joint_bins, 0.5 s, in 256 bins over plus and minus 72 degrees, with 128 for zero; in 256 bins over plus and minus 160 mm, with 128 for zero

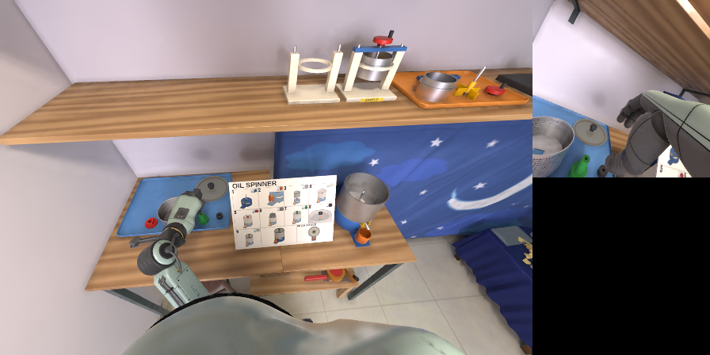R joints -17 0 127 -49 -76 48, 599 -12 1000, 47 -24 -85, 64 -58 51, 66, tips 19 14 149, 31 98 150, 8 98 150, -14 49 79. Torso joints 648. Base. Head -30 47. Camera 99 -40 1628, 59 -34 -73, -50 -86 0

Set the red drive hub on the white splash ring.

123 148 101 144 127 125 145 128 128 128 128 128 128 128 128 128 128 128 128 128 128 128 128 128 128
